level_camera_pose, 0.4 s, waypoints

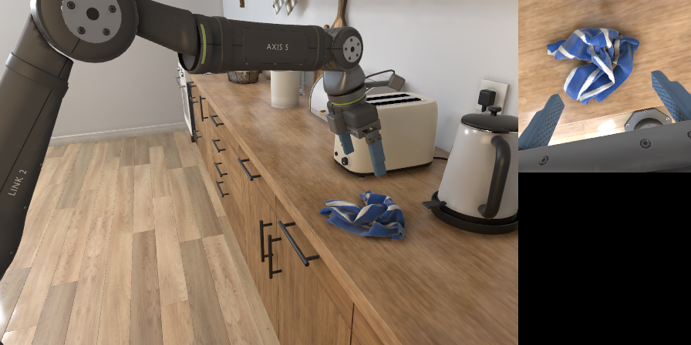R 197 294 709, 30 95 9, 28 0 -96, 110. Camera 1356, -2 41 91, 100 4 0
R549574427530595509528500404110

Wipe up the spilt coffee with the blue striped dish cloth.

done
